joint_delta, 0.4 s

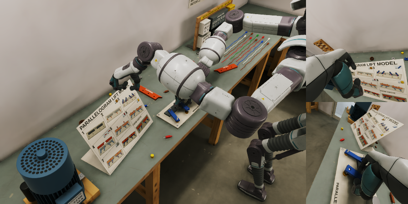R joints 113 -1 -111 94 -128 41 -128, 563 359 26, 0 1 -100, 44 90 1, 9, tips 25 36 133, 26 76 135, 9 56 79. L joints 112 88 -70 94 65 -76 45, 662 737 346, 0 0 -100, -78 -63 0, 21, tips 24 -29 133, 25 -87 135, 9 -54 92. Torso joints 422. Base. Camera -5 1363 1085, 47 -58 -67, -78 -63 0

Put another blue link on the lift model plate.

R490503505499494506495502t500499500i500501501m500499501 L500500500500500499500501t500499500i500500500m500500500 B500500500
